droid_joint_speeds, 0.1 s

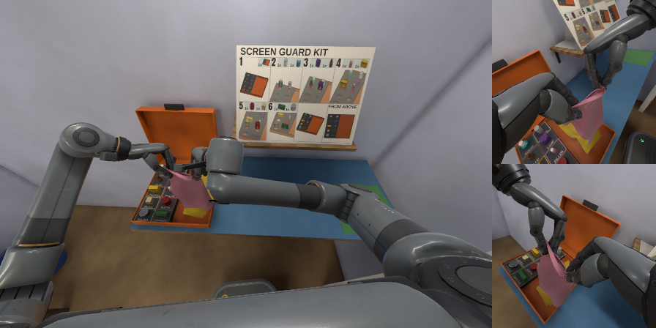R joints 43 26 -60 125 21 -82 80, 452 125 294, -5 36 -93, 97 23 4, 0, tips 16 38 125, 24 52 125, 6 51 126, -13 48 121. L joints 10 44 5 104 -98 86 165, 472 208 290, -24 -32 -91, -79 62 -1, 0, tips 17 -36 125, 24 -51 125, 6 -50 126, -13 -47 121. Torso joints 767. Base. Head -5 50. Camera 127 -6 717, 64 -6 -77, -9 -100 0

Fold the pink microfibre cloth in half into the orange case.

[0.10, -0.21, -0.15, -0.15, -0.09, 0.00, 0.12, 1.00, 0.000, 0.000, 0.000, 0.000, 0.000, 0.000, 0.000, 0.000, 0.000, 0.000, 0.000, 0.000, -0.18, 0.09, 0.19, 0.02, 0.08, 0.05, -0.20, 1.00, 0.000, 0.000, 0.000, 0.000, 0.000, 0.000, 0.000, 0.000, 0.000, 0.000, 0.000, 0.000, -0.002, 0.000, 0.000, 0.00, 0.00, 0.00]
